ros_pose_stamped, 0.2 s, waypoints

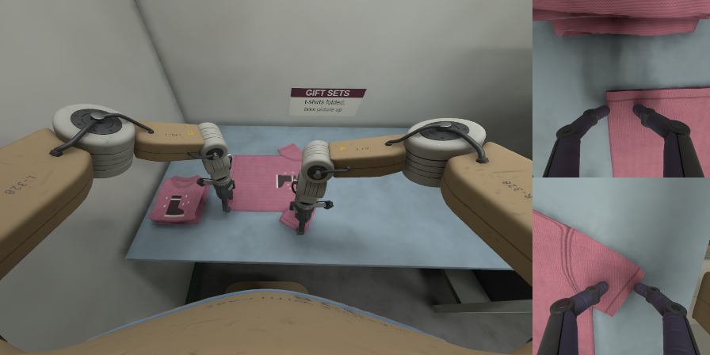R 355 -112 26, 0 0 -100, -100 2 0, 36, tips 0 -27 146, 0 26 147. L 436 141 25, 0 0 -100, 100 -2 0, 33, tips 0 25 146, 0 -24 147. Base. Head 0 52. Camera 94 0 622, 61 0 -79, 0 -100 0
right_pose: {position: {x: 0.3553, y: -0.1121, z: 0.0255}, orientation: {x: 0.699, y: -0.715, z: 0.002, w: 0.000}}
right_gripper: {position: 0.0358}
right_thumb: {thumb_x: 0.0000, thumb_y: -0.0266, thumb_z: 0.1458}
right_index: {index_x: 0.0000, index_y: 0.0258, index_z: 0.1468}
left_pose: {position: {x: 0.4358, y: 0.1407, z: 0.0253}, orientation: {x: 0.715, y: 0.699, z: -0.002, w: 0.001}}
left_gripper: {position: 0.0326}
left_thumb: {thumb_x: 0.0000, thumb_y: 0.0249, thumb_z: 0.1462}
left_index: {index_x: 0.0000, index_y: -0.0243, index_z: 0.1465}
base: {forward: 0.0000, left: 0.0000, turn_left: 0.000}
head: {pan: 0.002, tilt: 0.908}

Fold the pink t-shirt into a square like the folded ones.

right_pose: {position: {x: 0.3545, y: -0.1150, z: 0.0151}, orientation: {x: 0.699, y: -0.715, z: 0.002, w: -0.001}}
right_gripper: {position: 0.0362}
right_thumb: {thumb_x: 0.0000, thumb_y: -0.0269, thumb_z: 0.1458}
right_index: {index_x: 0.0000, index_y: 0.0261, index_z: 0.1469}
left_pose: {position: {x: 0.4364, y: 0.1404, z: 0.0157}, orientation: {x: 0.715, y: 0.699, z: -0.001, w: 0.002}}
left_gripper: {position: 0.0328}
left_thumb: {thumb_x: 0.0000, thumb_y: 0.0251, thumb_z: 0.1463}
left_index: {index_x: 0.0000, index_y: -0.0246, index_z: 0.1472}
base: {forward: -0.0002, left: 0.0003, turn_left: 0.000}
